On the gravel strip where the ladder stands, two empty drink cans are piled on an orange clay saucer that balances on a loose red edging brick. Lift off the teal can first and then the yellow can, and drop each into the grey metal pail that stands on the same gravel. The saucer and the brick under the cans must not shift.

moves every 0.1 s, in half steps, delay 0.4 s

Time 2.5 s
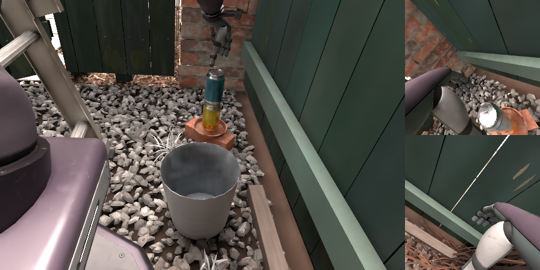C537 R548562217500600500600500506114t515476637i521609641m504609641r487610636l472611618e477428203 L521587474500600499458499409103t515517640i521399641m504399640r488398636l472396621e494480374

hold
hold
L494498498
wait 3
L497500497t500499500m500501500r500501500l500501500
L497514497t500495500i500504500m500505500r500505500l500505500
L496532494
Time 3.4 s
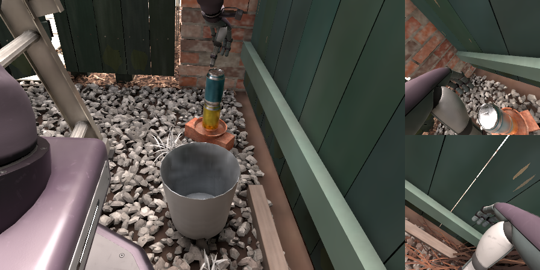C537 R548562217500600500600500506114t515476637i521609641m504609641r487610636l472611618e477428203 L521587474500600500458500409103t515517640i521399641m504399640r488398636l472396621e494481374

L494558492t500496500i500504500m500505500r500505500l500504500
L494574492t500496500i500504500m500505500r500505500l500504500
L496578494t500496500i500504500m500505500r500505500l500504500
L497568497i500504500m500505500r500505500l500504500
L494554498t500497500i500504500m500505500r500505500l500504500
L497540497t500497500i500504500m500505500r500505500l500504500
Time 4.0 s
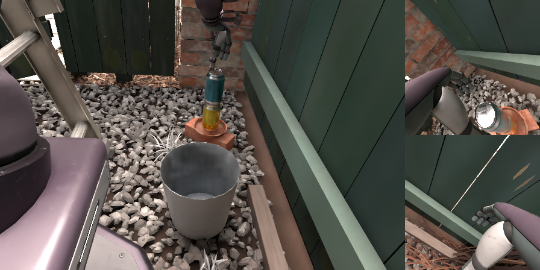C537 R548562217500600500600500506114t515476637i521609641m504609641r487610636l472611618e477428203 L521590474500600500458500409094t515512640i521403641m504404640r488403636l472401621e494483375

L495524496t500496500i500504500m500505500r500505500l500504500
L499512497t500496500i500505500m500505500r500505500l500504500
Lt500496500i500504500m500505500r500505500l500504500
Lt500496500i500505500m500505500r500505500l500504500
Lt500496500i500505500m500505500r500505500l500504500
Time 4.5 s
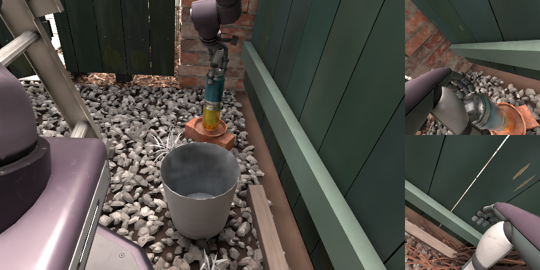C537 R548562217500600500600500506114t515476637i521609641m504609641r487610636l472611618e477428203 L520605473500600500458500409080t515506640i521410641m504412640r488411636l472408621e494492378

Lt500496500i500505500m500505500r500505500l500504500
Lt500496500i500505500m500505500r500505500l500504500
Lt500501500i500505500m499500500r500505500l500504500
Li500505500r500505500l500504500
Lt499497500i500501500m500501500l500506500
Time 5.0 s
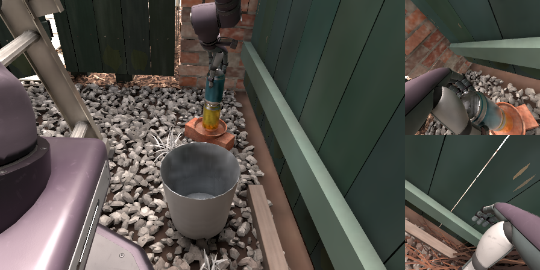C537 R548562217500600500600500506114t515476637i521609641m504609641r487610636l472611618e477428203 L521606473500600500458500409068t515501640i521416641m504420641r488419636l472414621e494493379

Lt500492500i500501499m501503499
hold
Li500505499m500504499r500501500l500502500
hold
L497490497
